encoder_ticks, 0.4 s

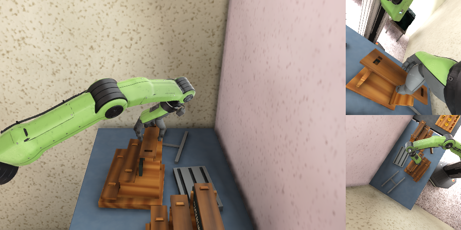R joints -45 135 50 99 43, 484 -448 229, 12 4 -99, -28 96 0, 48, tips 15 15 124, 24 78 125, 6 78 125, -10 43 56. Torso joints 527. Base. Camera -429 -810 800, 86 26 -44, 31 -95 4
1540,3587,2622,3180,2538,48,15,15,124,24,78,125,6,78,125,-10,43,56,527,0,0,2048

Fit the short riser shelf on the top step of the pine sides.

1524,3587,2626,3166,2526,33,17,43,118,23,64,123,6,64,121,-10,43,56,527,0,0,2048
